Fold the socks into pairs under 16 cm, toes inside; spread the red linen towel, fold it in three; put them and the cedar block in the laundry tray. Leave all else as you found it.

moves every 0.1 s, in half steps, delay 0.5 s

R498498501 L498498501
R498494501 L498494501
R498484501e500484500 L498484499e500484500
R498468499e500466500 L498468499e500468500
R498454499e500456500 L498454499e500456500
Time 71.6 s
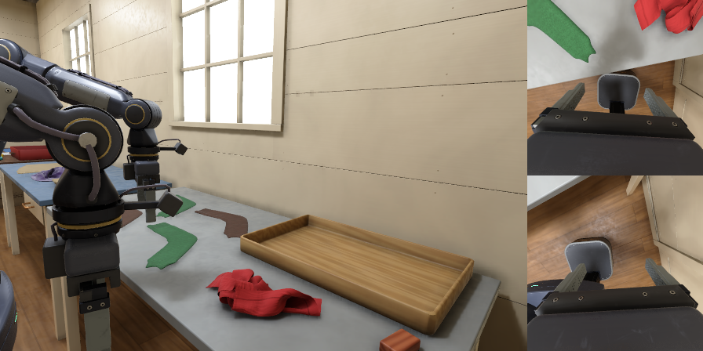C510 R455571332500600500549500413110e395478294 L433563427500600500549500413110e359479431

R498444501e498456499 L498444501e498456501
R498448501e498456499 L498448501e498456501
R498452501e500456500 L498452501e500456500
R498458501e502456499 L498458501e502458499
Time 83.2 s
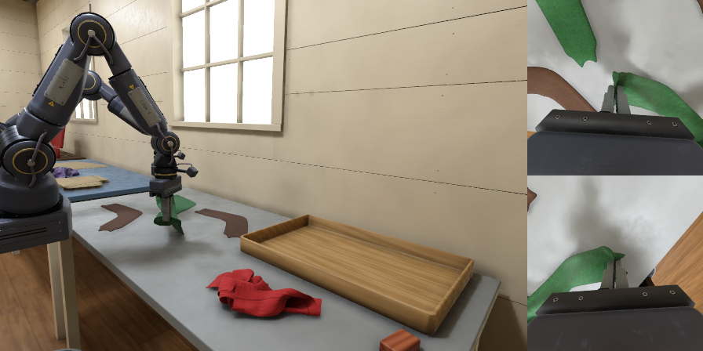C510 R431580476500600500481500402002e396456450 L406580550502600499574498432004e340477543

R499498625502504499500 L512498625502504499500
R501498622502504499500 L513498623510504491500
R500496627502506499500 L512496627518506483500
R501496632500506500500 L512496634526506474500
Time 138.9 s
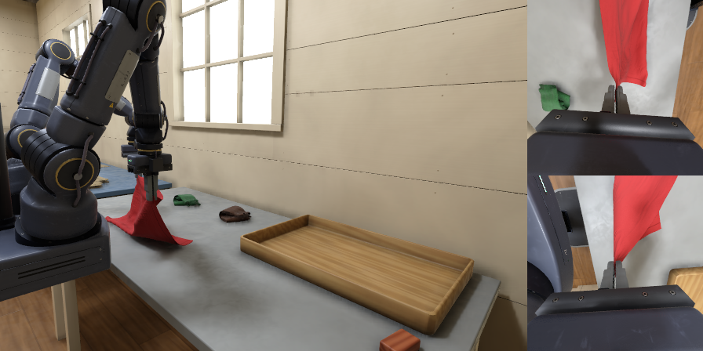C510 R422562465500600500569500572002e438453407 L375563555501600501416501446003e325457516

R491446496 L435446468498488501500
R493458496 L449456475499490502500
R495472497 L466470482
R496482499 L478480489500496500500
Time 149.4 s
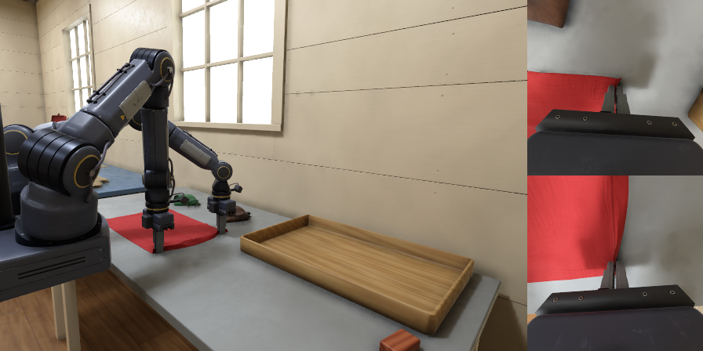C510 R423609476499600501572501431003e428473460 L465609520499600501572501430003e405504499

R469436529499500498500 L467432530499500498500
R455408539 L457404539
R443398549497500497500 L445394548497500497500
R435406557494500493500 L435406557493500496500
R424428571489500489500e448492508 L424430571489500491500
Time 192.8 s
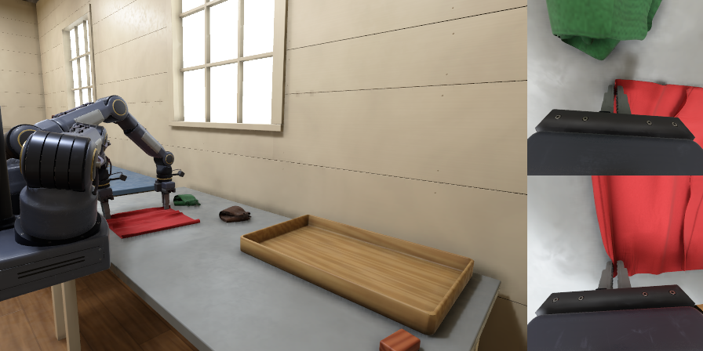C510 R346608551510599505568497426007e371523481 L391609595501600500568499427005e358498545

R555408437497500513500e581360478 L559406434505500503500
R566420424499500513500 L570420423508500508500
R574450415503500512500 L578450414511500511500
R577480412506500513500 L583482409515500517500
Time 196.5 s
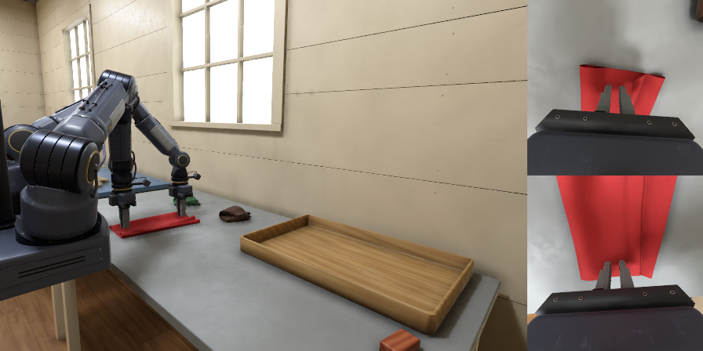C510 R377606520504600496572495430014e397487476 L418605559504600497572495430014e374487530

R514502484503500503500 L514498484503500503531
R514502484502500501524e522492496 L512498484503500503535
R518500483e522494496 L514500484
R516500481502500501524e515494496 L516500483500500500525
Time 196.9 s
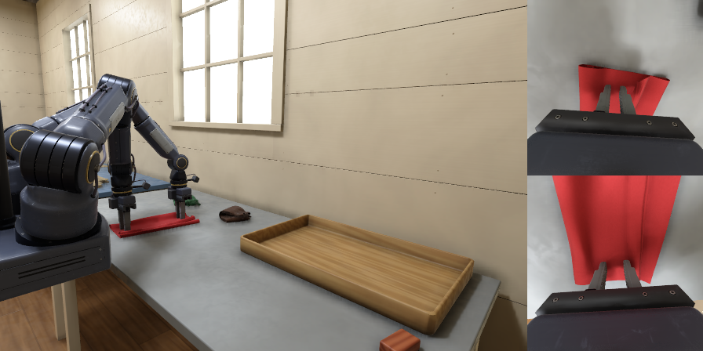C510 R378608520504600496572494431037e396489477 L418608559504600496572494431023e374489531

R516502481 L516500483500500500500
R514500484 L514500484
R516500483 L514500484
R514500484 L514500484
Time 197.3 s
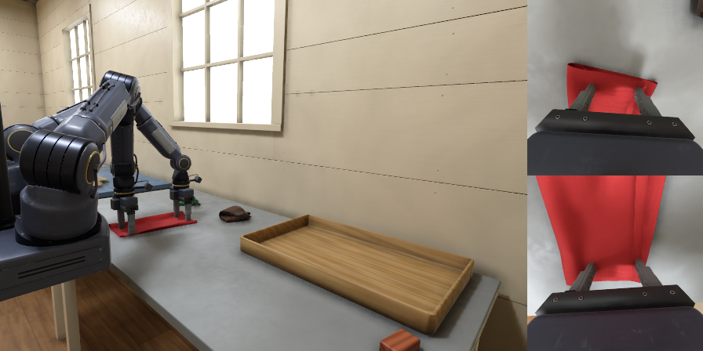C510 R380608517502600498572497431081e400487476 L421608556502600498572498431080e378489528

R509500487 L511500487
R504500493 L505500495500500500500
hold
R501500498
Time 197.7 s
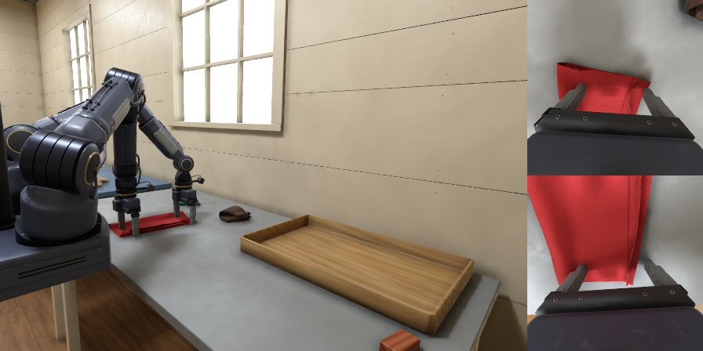C510 R383608514501600500572499431105e402485474 L424608553501600499572499431106e380489526

R501496498 L499496498
R502478499 L502480499
R505454503 L502456501
R515422510 L499424513
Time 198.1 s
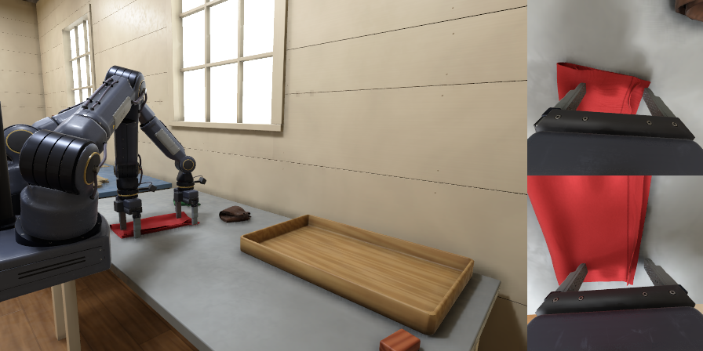C510 R385608512501600500572499431105e403484474 L426608551501600499572499431106e382489525

R531400521500500500494 L492404529500500500494
R557416540498498499500 L482414557499502498500
R582446556497496497487 L473440584497502497485
R602478567495496495500 L466474609495502495500
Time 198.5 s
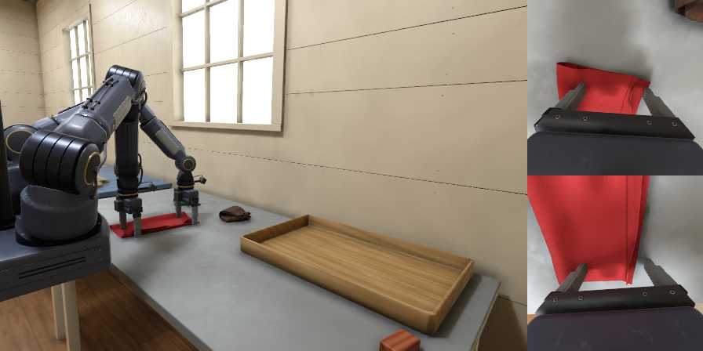C510 R386606512501600499572499431105e404483473 L426607551501600499572499431105e381489525

R614492576495494495492 L461490623494502493491
R617500578496494495500 L460498625494504493500
R612500575496494495493 L461498621494504493491
R601500565496494495500 L464498610494504493500
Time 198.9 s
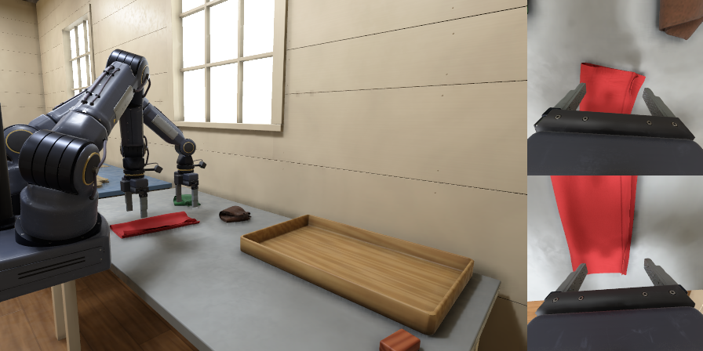C510 R392589517502600499573498431105e410475466 L425590558502600499572498431101e374480525

R591500560496494495500 L467500598496502495500
R584498558500496494493 L471498591500502492491
R589498558505496488500 L470498595511502480500
R594498563510494485493 L468502600521504469500
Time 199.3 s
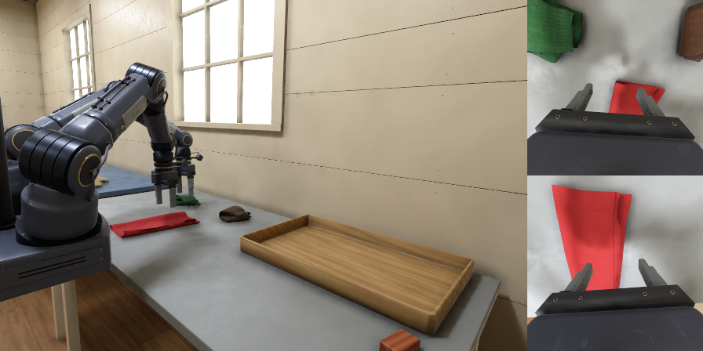C510 R415586533505600495575493434084e420484471 L417586583505600494570492429081e366489536

R602500569522494475500 L468510596527508463500
R609502572536494465500 L473526582528512465500
R601512565538490467500 L485522550521508478500
R586522555534486474500
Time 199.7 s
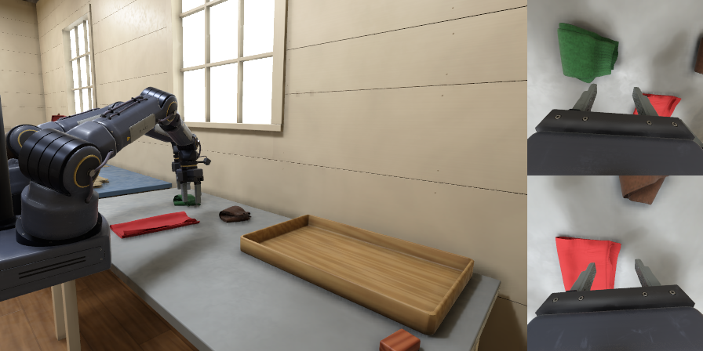C510 R435586547508599493577489438070e425499478 L410586605510599490568486428063e363506546

R551522534522488483500
R520508513
hold
L497498497
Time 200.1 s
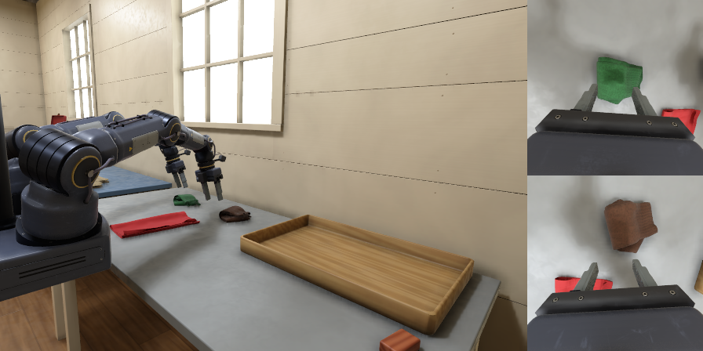C510 R456587561525597507578484439063e426513482 L403590625533594505560483422063e352514552

hold
hold
L500498494
R498496494 L502498493
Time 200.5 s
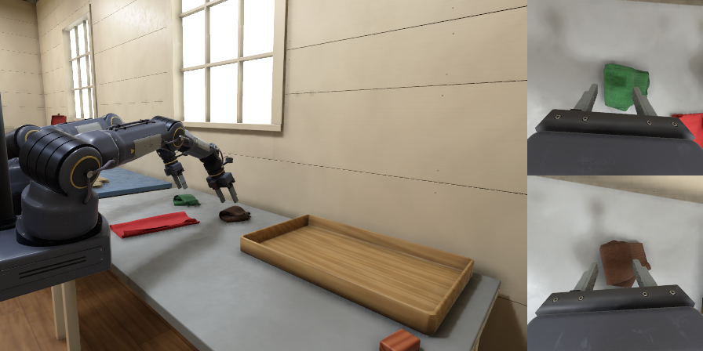C510 R468591569536590524580484442063e428517481 L403591627536593508559484421063e350515553

hold
R501496496502500499500
hold
hold
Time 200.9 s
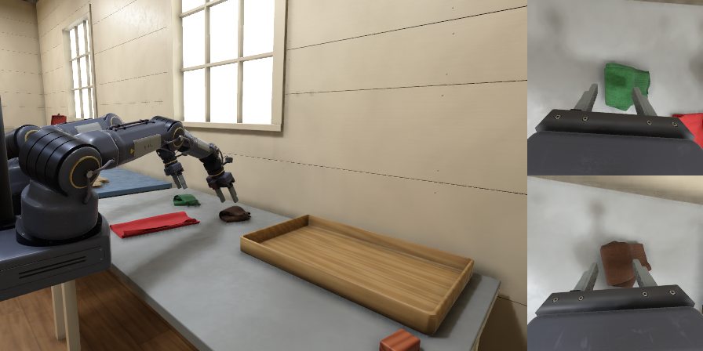C510 R468591569536590524580484442063e428517481 L403591627536593508559484421063e350515553

R498508494 L498506494
R498518494 L498516494
R501526496 L500526494
R503530497502500499500 L500530494
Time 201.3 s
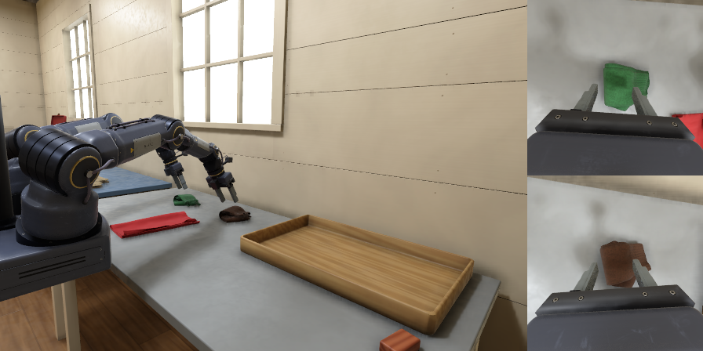C510 R468591569536590525580484442063e428516481 L403591627536593508559484421063e350515553

R503536495 L500534494
R500536494502500499500 L500534492
R500534494504500499500 L500534492
R500532494 L500530494501500498500
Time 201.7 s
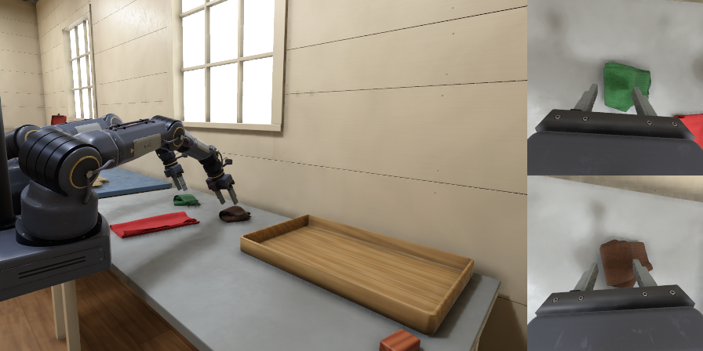C510 R468593569536590525580484442063e428516481 L403594627536593508559484421063e350516553

R501524496 L500524494
R501516496502500499483 L500514494500500500483
R504508493 L504506491
R509504489498500501468 L507504488499500502468
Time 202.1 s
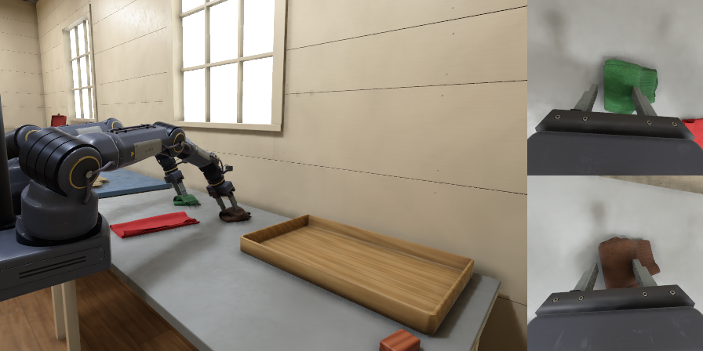C510 R469601569536590526580485442063e429521482 L403601626536593508559484421063e351520553

R513502488 L508502485497502505500
R513502488499500502460 L510502483497502505460
R513500488499500502460 L510502483497500505464
R511500489499500502460 L506502486497500505490
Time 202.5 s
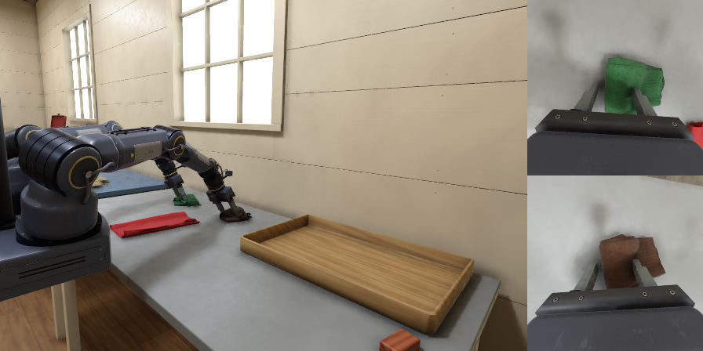C510 R469605569537589527580485442063e429524482 L403605626537592508559484421063e351522554

R511500489 L506504486497500505490
R511500489498500501460 L508506485497500505490
R511500489498500501490 L512506482497500505490
R510500491499500502490 L512504482497500505490
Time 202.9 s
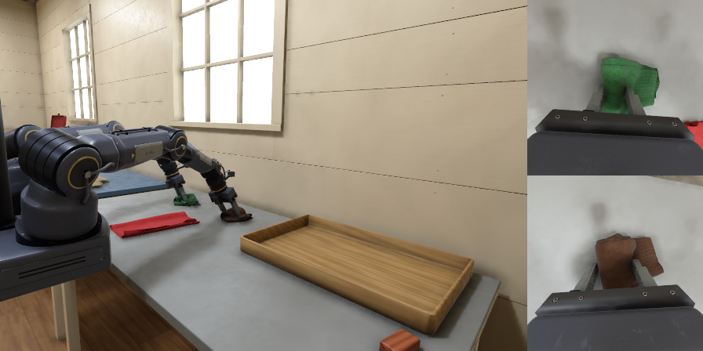C510 R472606567536589526580484442063e430524482 L405605623536593506558483420031e352522553

R508502492499500502490 L506504486499500502492
R504502493500500500490 L504504491498500501492
R500502494500500500490 L500504494498500501492
R501500496500500500490 L500504494498500501493
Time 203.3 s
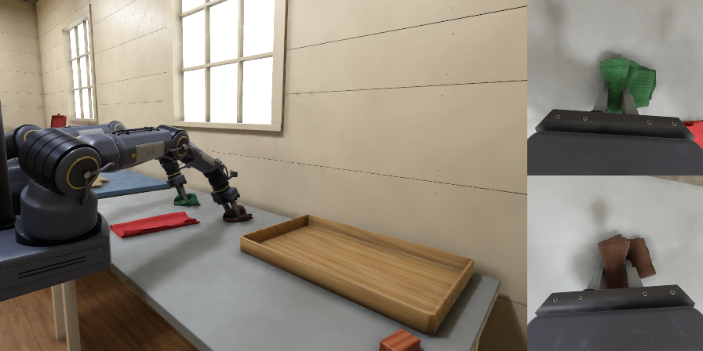C510 R474606565536590525580484442027e432523481 L407605621533594505559483421017e354522553

R499500498500500500490 L500504492500500500493
R499502498500500500491 L500504494500502500493
R499502496500500500491 L500504494
R501502496500500500490
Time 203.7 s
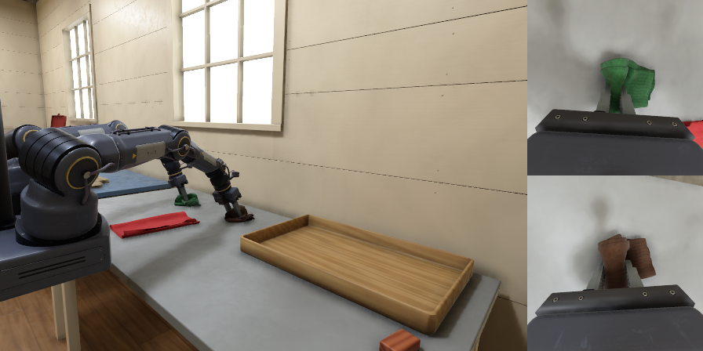C510 R475606565535590524580484442036e433523480 L408605620532595504559483421015e356522552

R499502496500500500491
R499502496501500502491
R499502496501500502490
R499502496500500500490
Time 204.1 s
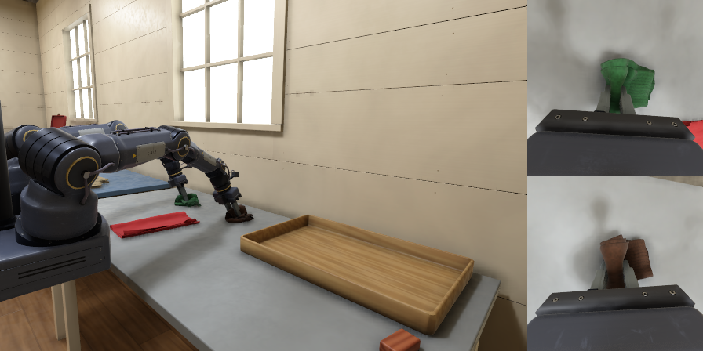C510 R475606565535590524580484442022e433524480 L408605620532595504559484421015e356522552

R499502496500500500491
R499502496500500500492
R499502496500500500492
R499502496500500500492
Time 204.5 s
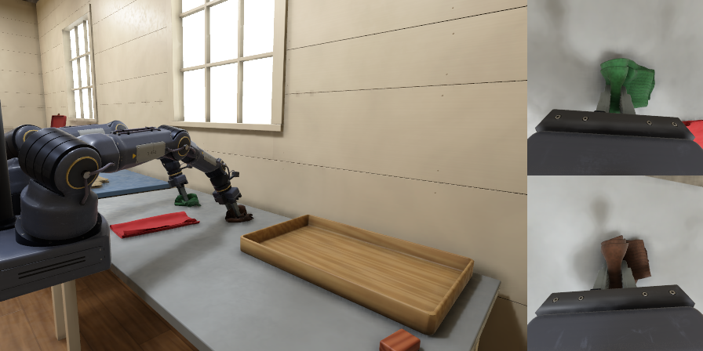C510 R476605565535590524580484442019e433523480 L408605620532595504559484421015e356522552

hold
hold
hold
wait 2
R501486496498494507500 L502488491498494507500
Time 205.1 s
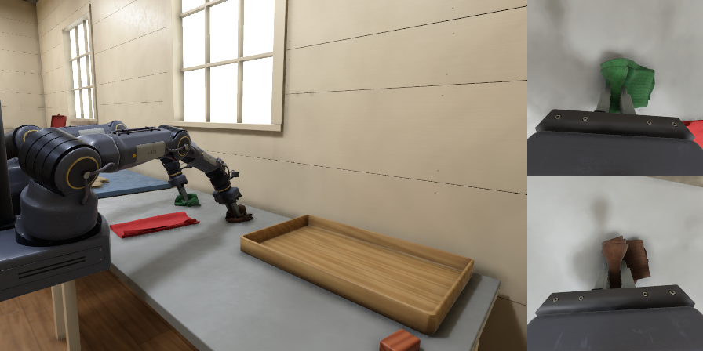C510 R476605565536590524580484442016e433523480 L408605620532595504559484421015e356522552

R504466493497488511500 L505468488498486515500
R511432489498476517500 L512434484498474523500
R514406484498466521500 L515406479499464527500
R524398475498458521500 L530398465499454527500
R532414464498454517500 L546414450498446521500
R539440454497452511500 L565440436497442513500
R547456444495448504500 L583456423495436505500
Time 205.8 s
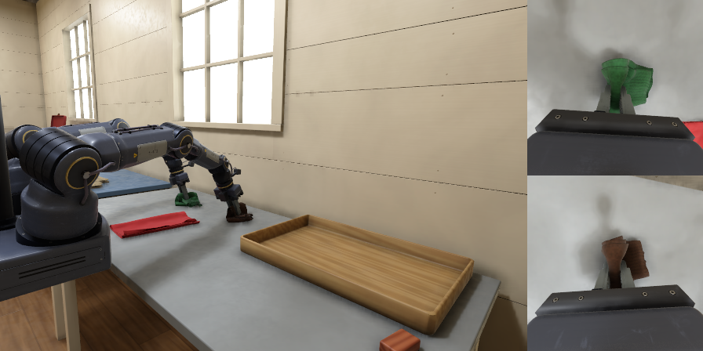C510 R476601564530592525584487447016e435522479 L409602619525597504565487425014e358520551

R551468438490448494500 L591468417496434501500
R551470438486448485500 L594470414497434497500
R549472439483448482500 L596470413495432491500
R549472439480448481500 L591472417497434488500
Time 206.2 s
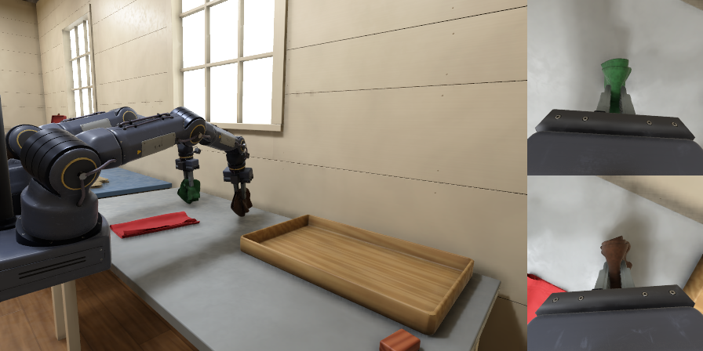C510 R482583559509595529597499475016e446511472 L416583612506599508588499452014e368508544

R551472438481448483500 L592472414496434485500
R551472438483448484500 L591472415496434485500
R548474441487452489500 L586472422498438484500
R543474445490454492500 L580476428498442484500
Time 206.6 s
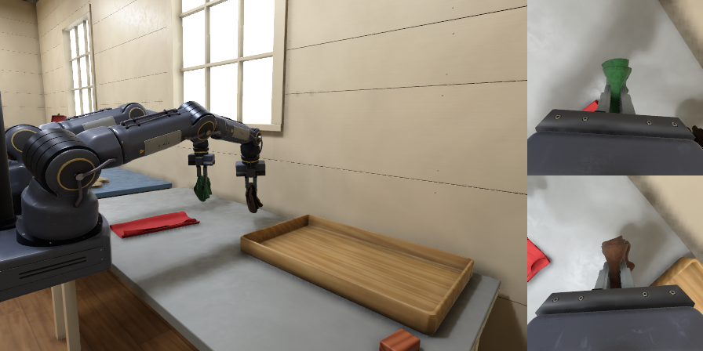C510 R493576547504597523599493512016e454508465 L436576595502600508600498496014e380504535

R535480455493462496500 L566480438498452486500
R524484466495470497500 L549484453499464488500
R514490477497480497500 L531488469499476490500
R508490485497486497500 L517492481498484492500
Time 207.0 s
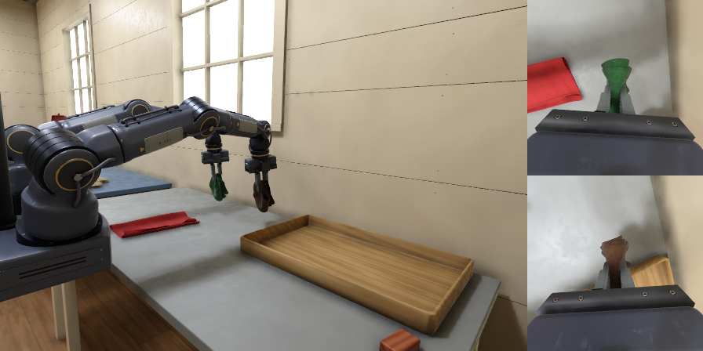C510 R504570535509599513587486548016e457505461 L455571578509599507590489542014e389502525

R502494491 L506496490499492496500
hold
L498498499
hold
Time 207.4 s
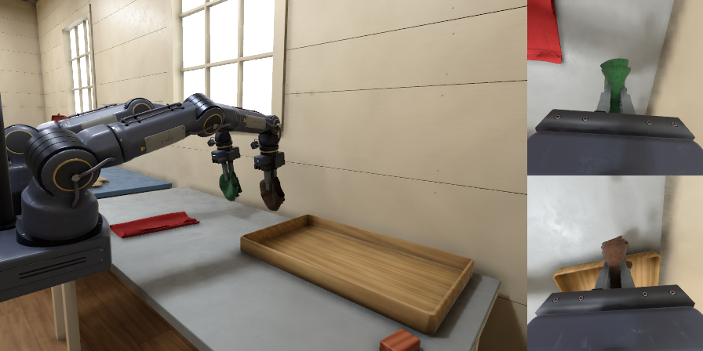C510 R511567527509599510572487568016e460503457 L469567567515598510572482567014e394501517

hold
L496498499500498500500
R498498499500498500500
hold
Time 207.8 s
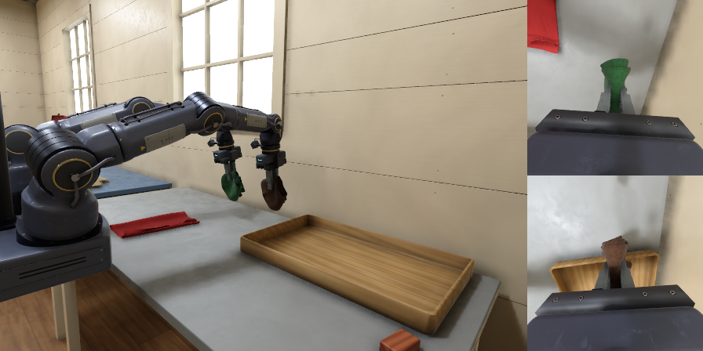C510 R512566525509599509569487571016e461502456 L471566565517598511568481571014e395500516

hold
hold
hold
hold
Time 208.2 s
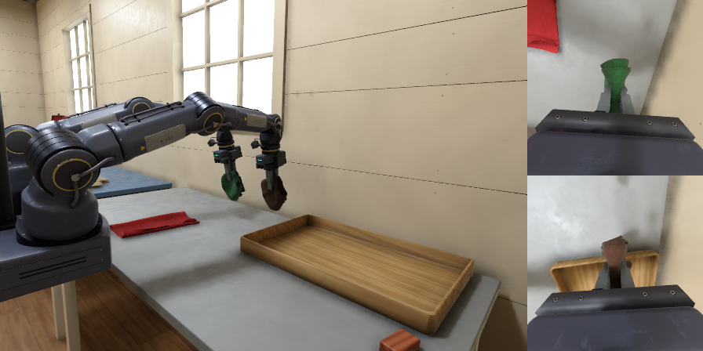C510 R512566525509599510569487571016e461502456 L471566565517598511568481571014e395500516

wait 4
B500498500
B501491500
B503478500
B504465500
B505454500
B506445500
B508438501
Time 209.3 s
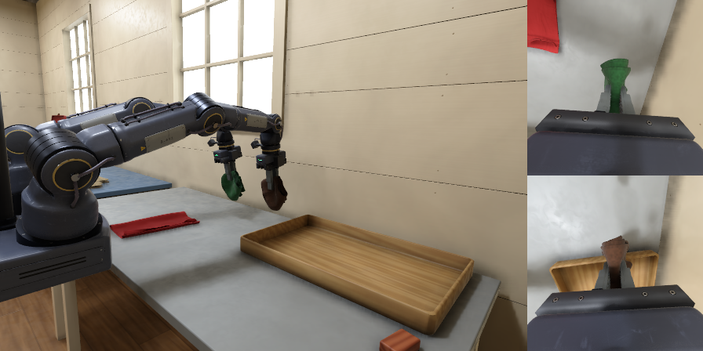C510 R512566525509599509569487572016e461502456 L471566565517598511568481571014e395500516

B508434501
B508434501
B507437500
B506444500
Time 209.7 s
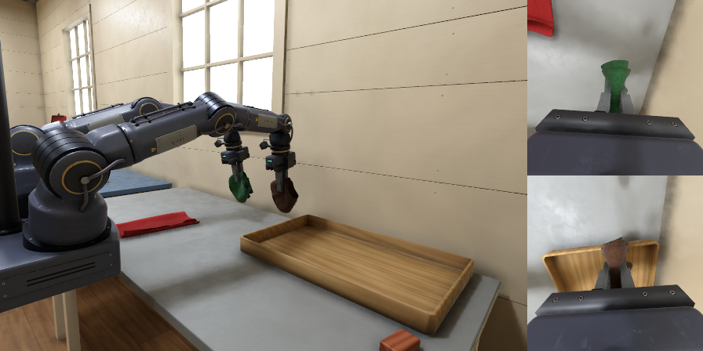C510 R523566517509599509569487571016e471503448 L481566557517598510568481571014e406500508

B505451500
B505460501
B504473500
B502485500
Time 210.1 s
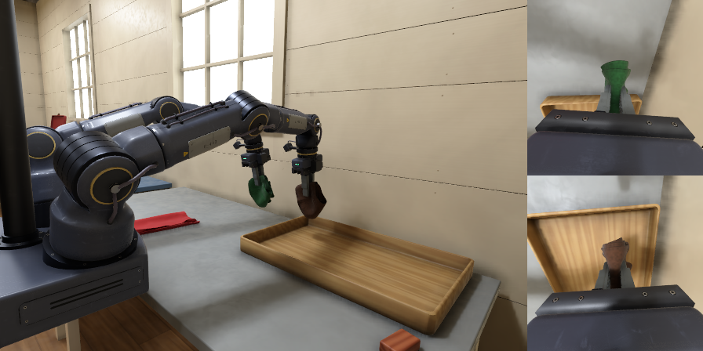C510 R544566501509599509568487572016e493503432 L503566541517598511567481571014e427500491

hold
hold
hold
R499500496 L499500496
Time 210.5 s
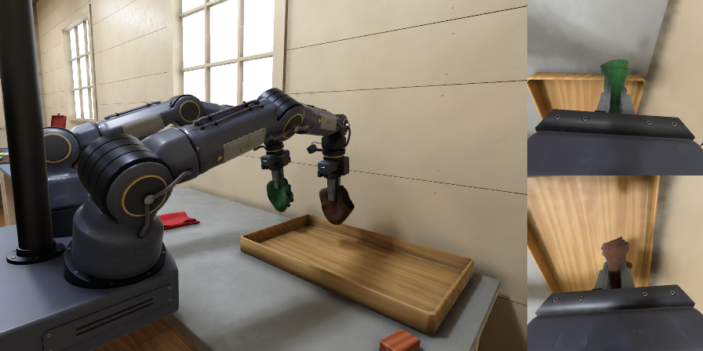C510 R561566488509599510568487572016e510502419 L520566528516598511567481571014e444500478

hold
hold
hold
hold
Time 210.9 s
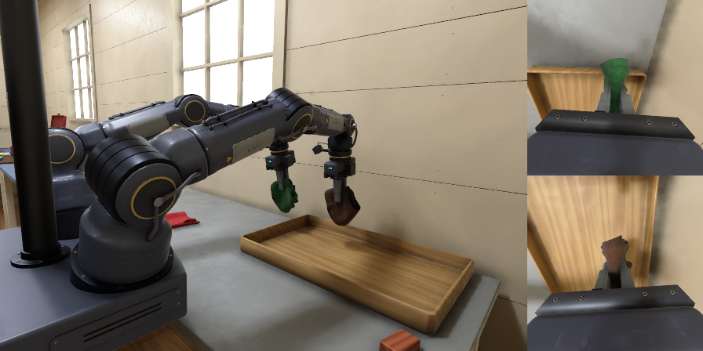C510 R564566486509599510568487572016e513502417 L522566526517598511567481571014e447500476

hold
hold
hold
hold
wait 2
